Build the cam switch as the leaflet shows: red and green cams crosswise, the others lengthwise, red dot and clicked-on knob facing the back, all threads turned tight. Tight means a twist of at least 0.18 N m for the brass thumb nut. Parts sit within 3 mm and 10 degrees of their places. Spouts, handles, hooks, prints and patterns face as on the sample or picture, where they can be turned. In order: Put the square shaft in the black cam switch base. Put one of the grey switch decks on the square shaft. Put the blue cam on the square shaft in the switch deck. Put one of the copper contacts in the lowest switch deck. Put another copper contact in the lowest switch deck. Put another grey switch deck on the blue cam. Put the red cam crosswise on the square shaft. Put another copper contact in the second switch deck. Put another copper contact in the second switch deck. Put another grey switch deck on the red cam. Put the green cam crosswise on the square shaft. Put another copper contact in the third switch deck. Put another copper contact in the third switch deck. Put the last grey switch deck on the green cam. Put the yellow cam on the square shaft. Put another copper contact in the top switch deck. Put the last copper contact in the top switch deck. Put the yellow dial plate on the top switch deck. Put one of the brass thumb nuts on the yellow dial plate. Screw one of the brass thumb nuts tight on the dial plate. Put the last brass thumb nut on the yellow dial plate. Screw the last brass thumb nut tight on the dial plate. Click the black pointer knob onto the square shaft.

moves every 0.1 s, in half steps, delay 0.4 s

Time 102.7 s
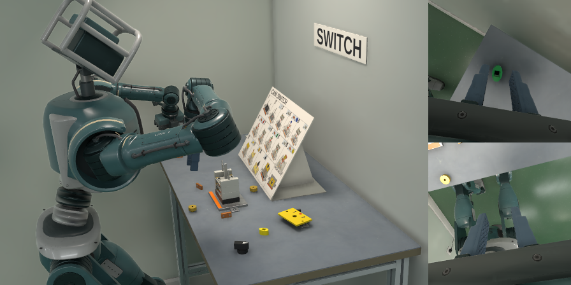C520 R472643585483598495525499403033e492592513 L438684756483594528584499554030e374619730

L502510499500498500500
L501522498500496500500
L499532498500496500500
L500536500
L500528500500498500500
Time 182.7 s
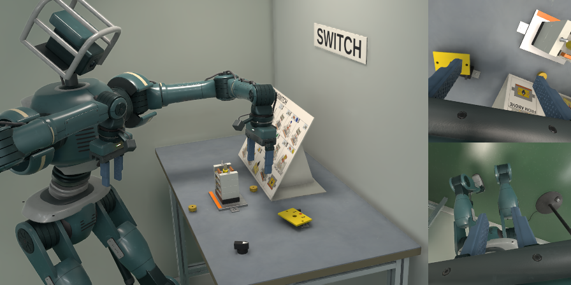C520 R419643568486599509442499418033e378592507 L522657612493600497461500592103e500613684

L538574467500494494500
L522558483
L508538493
L502518499
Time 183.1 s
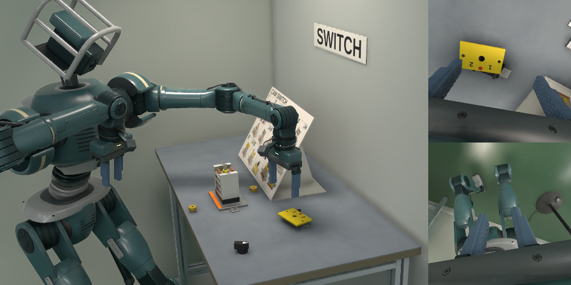C520 R419643568486599509442499418033e378592507 L538671598498600499453500588103e500619664

hold
hold
hold
L502508501502498499500
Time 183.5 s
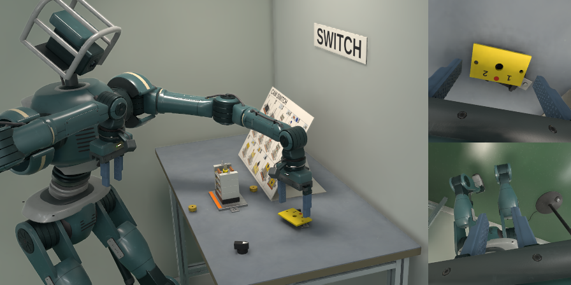C520 R419643568486599509442499418033e378592507 L543683594500600499450501587103e498624655

L502516501
L500524500
L500524500
L500518500e499500498
L500510500
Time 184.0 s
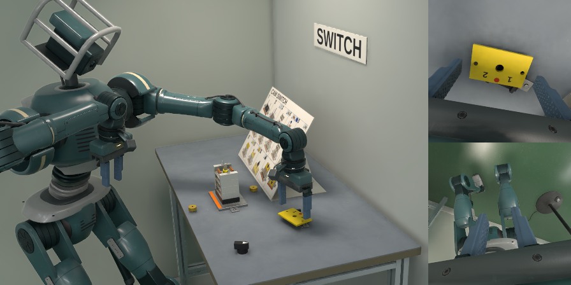C520 R419643568486599509442499419033e378592507 L543684594501600499450501586103e498625655

hold
hold
hold
hold
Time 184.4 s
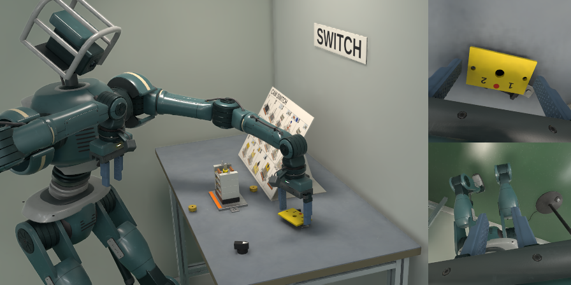C520 R419643568486598509442499419033e378592507 L543688594501600499449501586103e498626654

hold
L500500500500500500460
L500500500500498500460
L500500500500498500460
L500500500500500500460
L500500500500500500490
L500500500500500500490
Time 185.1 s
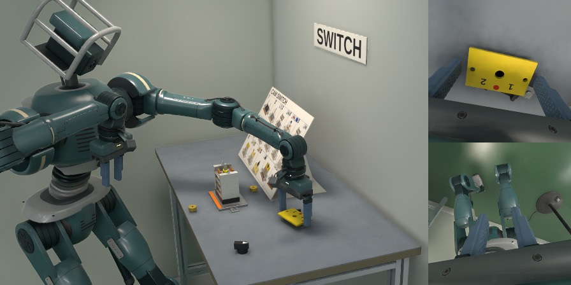C520 R419643568486599509442499419033e378592507 L543689594501600499449501586099e498626654

L500498500500500500490
L500488500
L500470500
L497444503500502500500
L489422512
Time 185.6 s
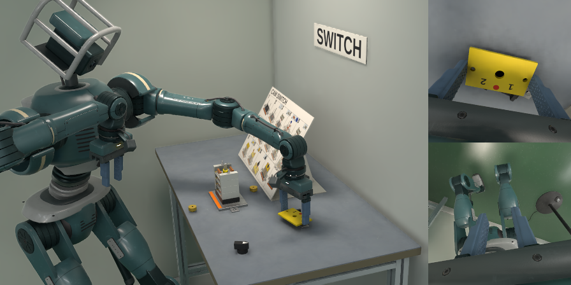C520 R419643568486598509442499419033e378592507 L543689594501600499449501586088e498626654

L471410528500506500500
L451410546501508502500
L435416562501512502500e510462595
L427422570501514502500e501466600
